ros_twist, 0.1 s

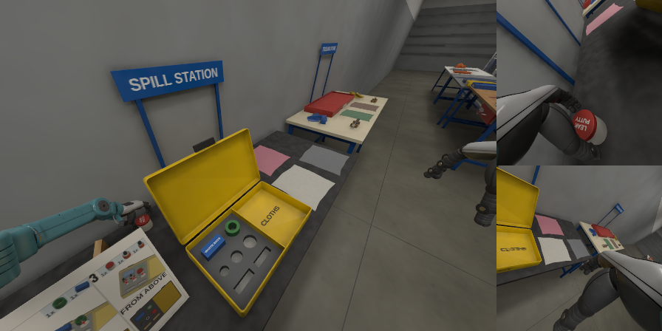R 400 -334 468, 0 0 -100, 100 0 0, 96, tips 15 -12 123, 21 106 124, 4 106 125. L 475 562 56, 0 0 -100, -100 0 0, 80, tips 15 1 124, 21 -94 125, 4 -95 125. Base. Camera 115 15 700, 79 14 -60, 17 -99 0

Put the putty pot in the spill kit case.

right_twist: {linear: {x: 0.000, y: 0.000, z: 0.000}, angular: {x: 0.00, y: 0.00, z: 0.00}}
right_gripper: {position: 0.096}
right_thumb: {thumb_x: 0.000, thumb_y: 0.000, thumb_z: 0.000}
right_index: {index_x: 0.000, index_y: 0.000, index_z: 0.000}
right_middle: {middle_x: 0.000, middle_y: 0.000, middle_z: 0.000}
left_twist: {linear: {x: 0.002, y: 0.001, z: -0.031}, angular: {x: 0.00, y: 0.00, z: 0.00}}
left_gripper: {position: 0.080}
left_thumb: {thumb_x: 0.000, thumb_y: 0.000, thumb_z: 0.000}
left_index: {index_x: 0.000, index_y: 0.000, index_z: 0.000}
left_middle: {middle_x: 0.000, middle_y: 0.000, middle_z: 0.000}
cmd_vel: {linear: {x: 0.000, y: 0.000}, angular: {z: 0.00}}
